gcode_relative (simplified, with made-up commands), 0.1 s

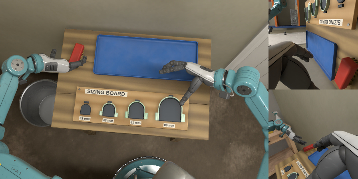R 449 -6 261, -46 68 -57, 81 58 5, 96, tips 15 -12 123, 21 106 124, 4 106 125. L 566 374 120, 69 -16 -71, 23 97 0, 96, tips 15 13 123, 21 -106 124, 4 -106 125. Base. Camera 213 87 1221, 22 3 -98, 9 -100 -1

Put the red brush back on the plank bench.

M2
